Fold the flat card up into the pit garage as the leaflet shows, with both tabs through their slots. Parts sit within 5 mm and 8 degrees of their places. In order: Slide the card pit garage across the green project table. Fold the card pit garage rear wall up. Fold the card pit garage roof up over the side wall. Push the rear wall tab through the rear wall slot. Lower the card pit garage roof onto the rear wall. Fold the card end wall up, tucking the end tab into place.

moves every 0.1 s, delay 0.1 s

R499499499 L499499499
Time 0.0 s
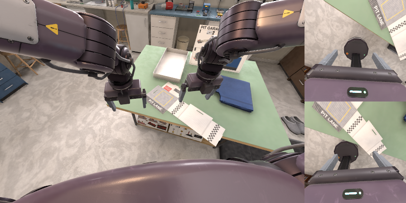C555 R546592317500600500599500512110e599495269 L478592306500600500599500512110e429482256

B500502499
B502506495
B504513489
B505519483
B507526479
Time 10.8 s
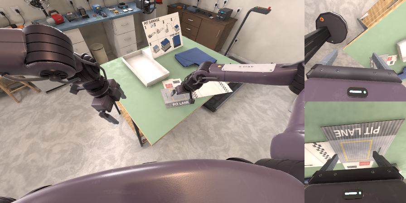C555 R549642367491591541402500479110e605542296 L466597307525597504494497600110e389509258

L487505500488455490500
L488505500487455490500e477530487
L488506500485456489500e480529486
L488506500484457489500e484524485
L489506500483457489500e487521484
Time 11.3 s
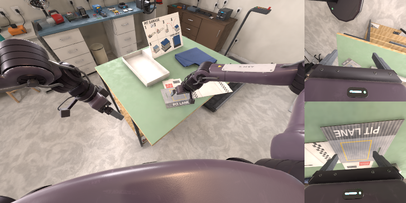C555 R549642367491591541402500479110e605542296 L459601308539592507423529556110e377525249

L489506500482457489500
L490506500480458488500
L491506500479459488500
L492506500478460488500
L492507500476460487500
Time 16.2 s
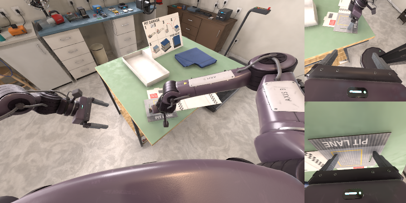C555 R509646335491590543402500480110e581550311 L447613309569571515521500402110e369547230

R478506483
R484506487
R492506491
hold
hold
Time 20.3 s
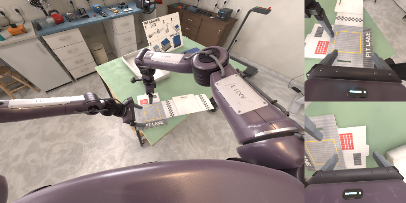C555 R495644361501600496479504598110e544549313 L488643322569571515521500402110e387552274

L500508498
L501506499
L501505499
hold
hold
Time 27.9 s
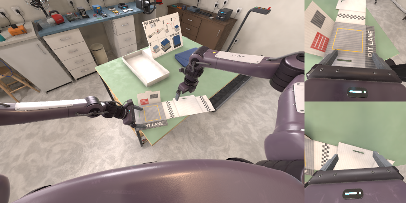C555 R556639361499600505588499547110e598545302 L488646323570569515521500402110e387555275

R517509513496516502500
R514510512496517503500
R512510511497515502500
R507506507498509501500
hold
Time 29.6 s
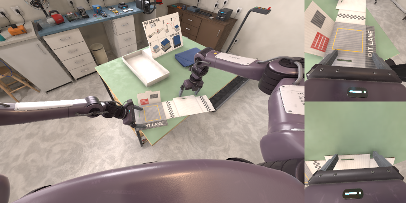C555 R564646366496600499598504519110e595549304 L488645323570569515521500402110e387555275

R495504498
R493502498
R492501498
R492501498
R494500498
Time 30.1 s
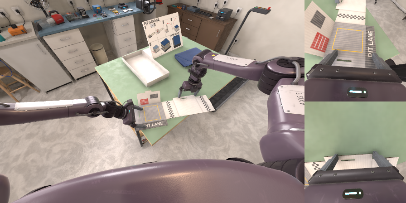C555 R562648366497600499598503518110e594550305 L488646323570569515521500402110e387555275

R494499498
R494497498
R494495498
R494489497
R494483497
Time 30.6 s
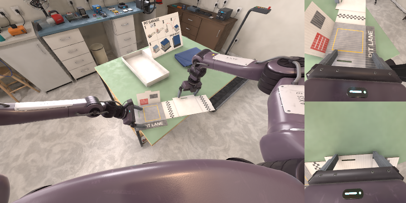C555 R561646366497600499598503519110e594549304 L488646322570569515521500402110e387555274

R492475497
R488469497e500484500
R484465496e496478501
R479463494500500500500e492474502
R474465493500500498500e486473504
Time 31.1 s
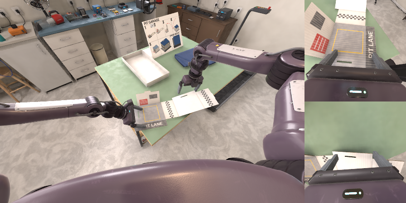C555 R557631365497600500598503519110e594539303 L487646322570569515521500402110e387555274

R471469493501500494500e477472507
R466474492501500491500e467471509
R462478491501500490500e459471509
R459483491502500490500e454476508
R458488491502500491500e450482507
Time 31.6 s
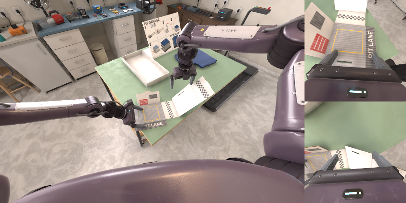C555 R542616362514599503597486518110e576523308 L488646323570569515521500402110e387555275

R459494491501500492500e449488505
R467499493501500493500e456494503
R496503498500499501500e493497500
R527505504499499509500e534500496
R543510508498500514500e551506494
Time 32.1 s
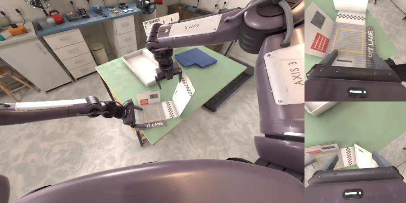C555 R531612360524597505595475518110e568518308 L488646323571569515521500402110e389555275

R545516508497500515500e550511493
R540519507497500514500e546519493
R534520505497500512500e539524494
R530521505498500510500e529524495
R524517504499500507500e521522496
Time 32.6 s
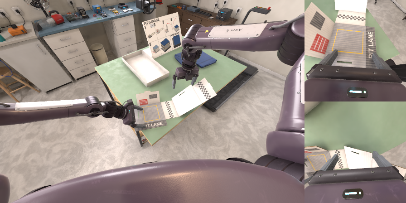C555 R552622364500600500598500519110e590527303 L488646323570569515521500402110e387555275

R510495501500501504500
R497473497501502502500
R492473490504504503500
R495485484507507505500
R499494480510509507500
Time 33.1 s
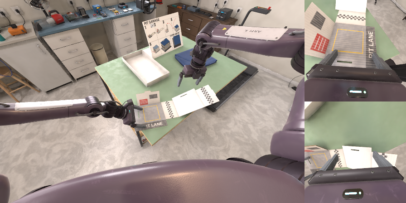C555 R555616362492600504599507514110e601528296 L488646322570569515521500402110e388555275

R501498479511510508500
R501499478511510509500
R500498478511510509500
R500498478510510509500
R500497478510510509500
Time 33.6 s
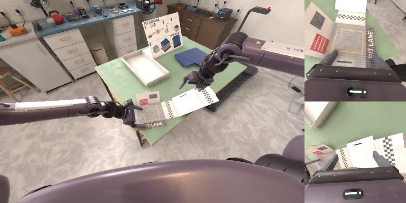C555 R555615351481595525598520500110e617535280 L488646323570570515521500402110e387555275

R500497478511510509500
R500497478511510509500
R500498478511510508500
R501498479511510508500
R501499481511509509500
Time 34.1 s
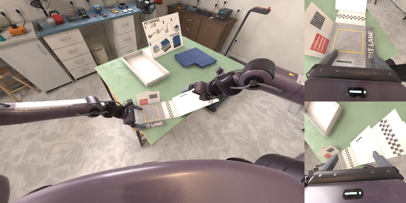C555 R555613338473581551591539486110e630551251 L488646323570570515521500402110e387555275

R501500483510509508500e502526451
R501501488507507506500
R500501494505504504500
R503502496504504502500e496514479
R517502495503507500500e487539466
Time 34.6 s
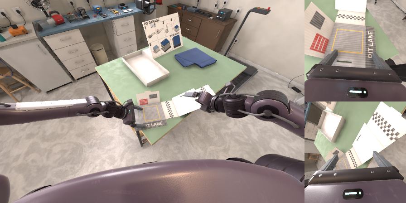C555 R557613332472569566583552481110e629562231 L488646323570570515521500402110e387555276

R516502493503507501500e471569460
R493501494504502504500e454587472
R484501498504500505500e440584482
R489501500503500504500e447559487
Re473525493
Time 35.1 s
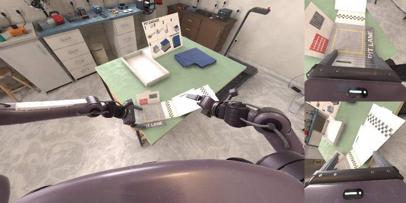C555 R557614330473563573579558479110e604601216 L488646323570570515521500402110e387555276

R500501499
R501500499500501500500
hold
hold
R505497506e511494508
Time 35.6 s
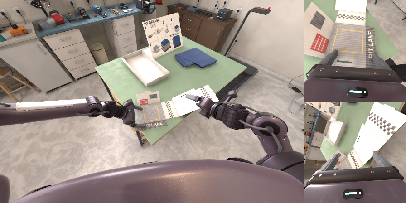C555 R557615330473562574578559479110e603602216 L488646323570569515521500402110e387555276

R511494513e522485515
R513494515e525480515
R510495512e521481511
R505497505e512489506
hold
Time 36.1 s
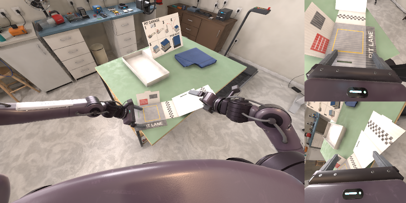C555 R562612336473562574578559479110e613593222 L488646323570569515521500402110e387555275

R499499499
hold
hold
R500500500e510485500
Re519471500
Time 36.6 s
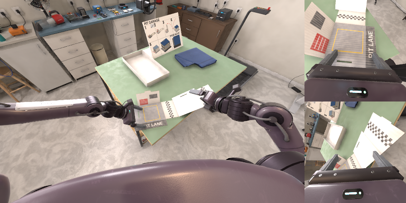C555 R562612336473562574578559479110e615591222 L488646323570569515521500402110e388555276

Re521467501
Re519467503
Re516468504
Re513470505
Re511472506
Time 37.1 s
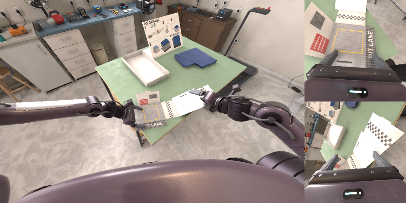C555 R562612336473562574578559479110e625573223 L488646323570570515521500402110e387555276

Re510473506
Re508475507
Re506478507
Re505477508
Re504480507
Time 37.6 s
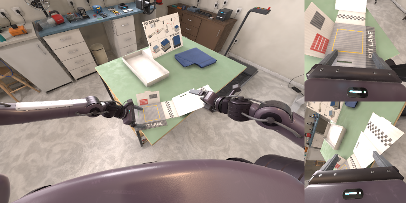C555 R562612336473562574578559479110e629559226 L488646323570569515521500402110e387555276

Re503482507
Re503482507
Re502484507
hold
hold
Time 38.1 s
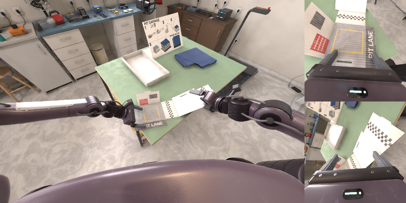C555 R562612336473562574578559479110e630551229 L488646323570569515521500402110e387555275

R499504494505504504500
R498509489509508507500
R499510487510509508500e500495496
R500510488510509508500e502494510
R500512491510510508500e505499531
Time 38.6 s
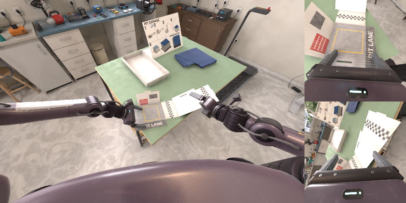C555 R562615333475552582570568479110e629550226 L488646323570570515521500402110e387555276

R500514494510510508500e505506553
R499515496510510507500
R498515498510509507500
R498512499509507505500e485529563
R498508500506505504500e486525538
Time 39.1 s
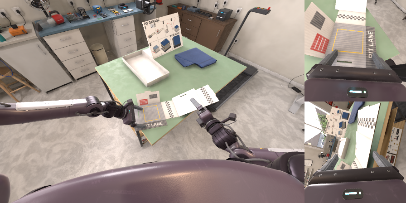C555 R561624329485531594555581482110e628558260 L488646323570569515521500402110e387555275

R497506499504505504500e489522524
R495505499504504503500e492524510
R495505499504503503500e495525496
R499505499504503502500e498522488
R501503500502502501500e499512491
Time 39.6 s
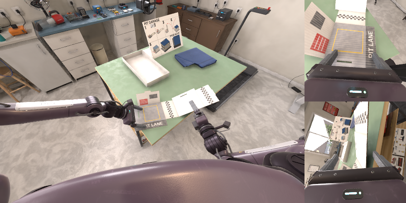C555 R560628329491523597549586485110e624570263 L488646323570569515521500402110e387555275

Re500503496
hold
R500500499500500500500
R500500500
R498499506 L498511497
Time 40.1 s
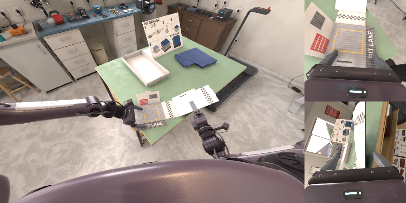C555 R561629329492522597548586485110e624571262 L488646323570569515521500402110e387555275

R496499513e499502500
R495499519 L497512498
R495499521500500500484
R494498515503499497500
R494497505506498494469
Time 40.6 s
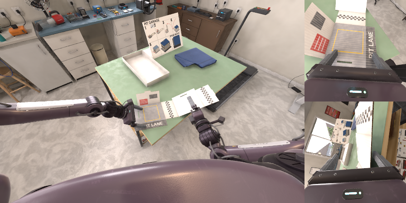C555 R558628338492520598550586487110e623573264 L488646323571569515521500402110e388555276

R493493498507497490500e497511498
R492491496507497487473e499510494
R492491496506497488500e498508495
R493492497505498490492e499507495
R494493497504498491500e499506494
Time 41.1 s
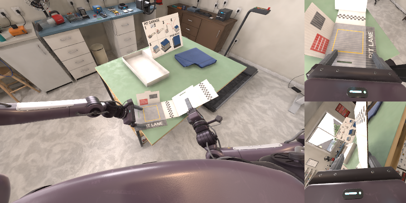C555 R555624337490510599567575499063e622578262 L488646323571569515521500402110e388555276

R494493497504498491492e500505494
R493493497504498491500e500505494
R493493498504498491492e500505494
R494493498504498491500e500504493
R494494498504498491492e501503493
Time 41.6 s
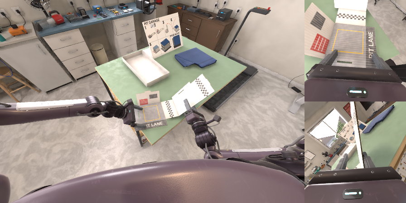C555 R551620336487505599579561507047e622580258 L488646323571569515521500402110e388555276

R494495497504497491500e500502494
R493495497503497490492e500502494
R494494498503498490500e501502493
R494494498503498491492e501502493
R493495498503498491500
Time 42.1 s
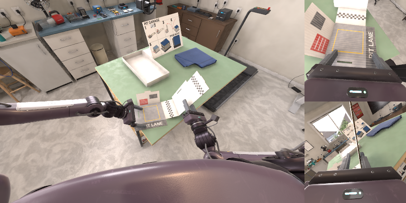C555 R548618334483501599588545515023e622581254 L488646323571569515521500402110e388555276

R493495498503498491493
R494495498503499491500
R494495499502499490484
R493493499502499489500
R491491498502500488500
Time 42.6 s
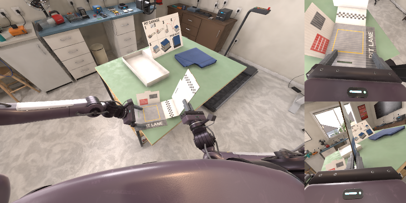C555 R545615334481500598595526518004e622582254 L488646323571569515521500402110e387555276

R484489497503500486500e495511497
R477488495503500484500e492517495
R473489494503500483500e488523493
R472490494504499483500e485526492
R472492494504499483500e483528490
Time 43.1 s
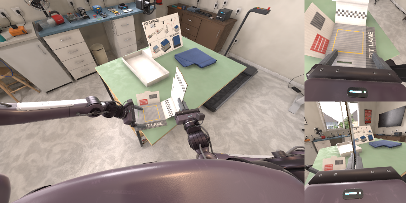C555 R534609332481500598598493519003e617591252 L488646324571569515521500402110e387555276

R472493494503500483500e480528491
R471496494503500484500e477528493
R471499494503499484500e475527489
R472501494503499483500e474526490
R472502494504500483500e474523496
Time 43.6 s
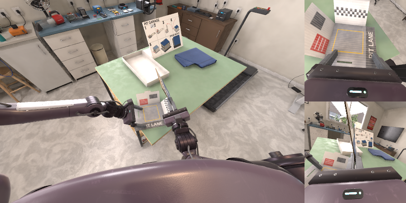C555 R520606329481500598589458517003e605606247 L488646324571569515521500402110e388555276

R472505494504499483500e473520495
R472506494503499483500e473519488
R473508494503499483500e473517489
R474511495503500483500e475514496
R475513495503500483500
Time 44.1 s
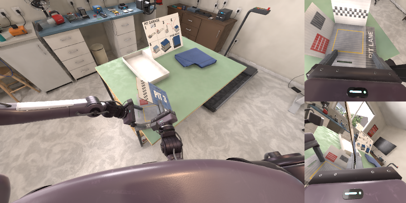C555 R508609327481500598571430513003e593614243 L488646324571569515521500402110e388556276

R477513495503499485500
R486509497501499491500
hold
hold
hold
R497500499500500500500
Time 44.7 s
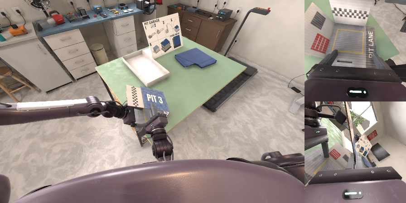C555 R500613325481500598555417511003e585618243 L488646324571569515521500402110e388556276

R494497499500500498500e492504494
R493497499500500501500e491504490
R494498499499500504500e492503490
hold
L498512497
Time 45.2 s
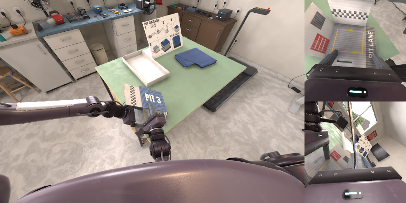C555 R497611325481500598555417511002e581620239 L488646324571569515521500402110e388556276

R500501500
hold
L497511497
L495506495500501503500
R501501500 L492500494
L489493498500501502500
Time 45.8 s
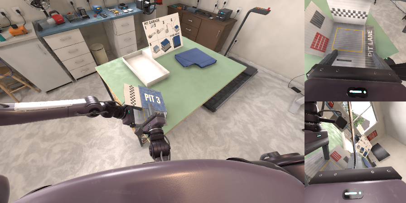C555 R497611324481500598555417511002e581620239 L486646322570570515520500402110e387555274

R501501500500500502500 L486488504
L481486513e495489495
L477487523500501499500e498490499
L481490534500503497500e505496508
L486493541501504496500e512499516
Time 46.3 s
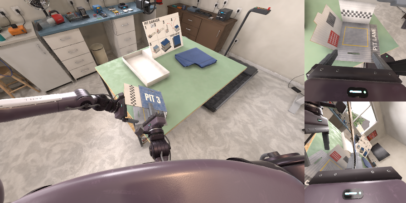C555 R498611324481500598556418511003e581620239 L476639332571569513518500402110e386550273

L491494544501504494500
L493494546501504494500
L493495546501504494500
L493495546501504493500
L493495546501504494500
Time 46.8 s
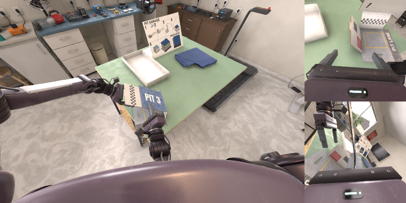C555 R498611324481500598556418510003e581620238 L471636358580559507509499400110e397555284

L494495544501504494500
L502496535501503495500
R500502499500499501500 L511497525501502497500
R498506498501499495500 L518498512
R495512498502500489500 L520499499
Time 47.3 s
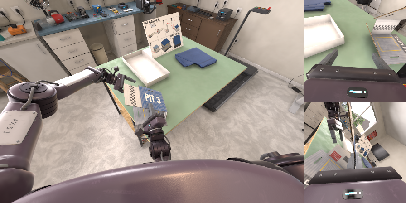C555 R497612324481500598552415510003e581620238 L473635375585553502503500400110e416563294

R493515497503500486500 L515499488
R493516497503500485500 L508499482
R495515498502500486500 L505500478
R497514498502500488500 L504500477
R499512499502500491500 L503499483
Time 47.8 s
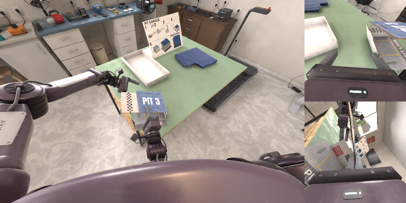C555 R494620323481500598526404505003e579620239 L479635366585553503504500400110e407560290

R500509499501500494500 L503499490
R500505499500500497500
hold
hold
L501500498
L501500496
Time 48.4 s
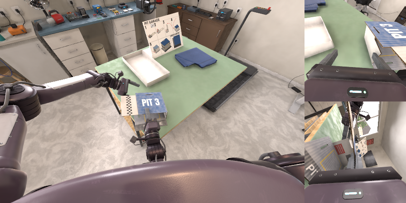C555 R494622323481500598519402504003e579621239 L479635363585553503503500400110e405560289

hold
L501500497
hold
hold
hold
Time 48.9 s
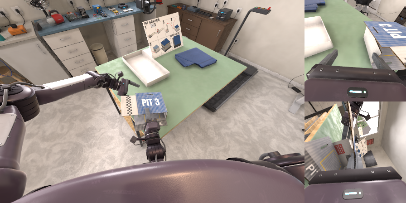C555 R493622323481500598519402504003e579621239 L479635363585553503504500400110e405559289

L500499503
L500499506
hold
hold
L501499497
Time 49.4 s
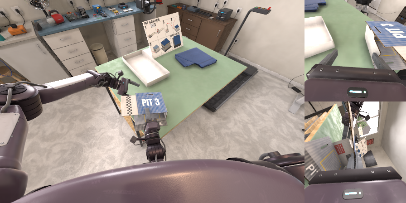C555 R494622323481500598519402504003e578621239 L479635364585553503503500400110e406560289

L501499495
L502499495
L501499496
hold
hold
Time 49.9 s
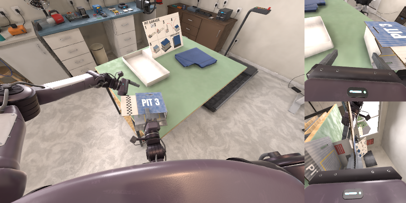C555 R493622323481500598519402504003e579621239 L479635363585553503504500400110e405559289

hold
hold
L501500498
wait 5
L501500498
hold
L501499498
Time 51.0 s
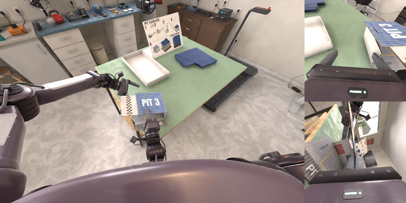C555 R493622323481500598519402504003e579621239 L479635362585553503504500400110e405560289

hold
hold
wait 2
L500499503
L500499506
hold
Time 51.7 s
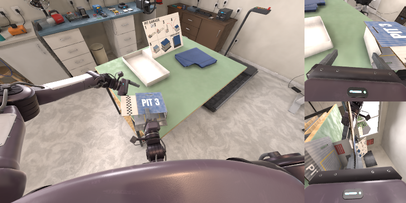C555 R494622323481500598519402504003e579621239 L479635364585553503504500400110e406560289

hold
L501499497
L501499495
L501499495e499497500
L501499496
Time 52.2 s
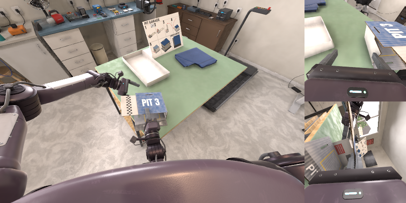C555 R494622323481500598519402504003e579621239 L479635363585553503504500400110e405559289

hold
hold
hold
R501503500500500499500
R501505500500500497500
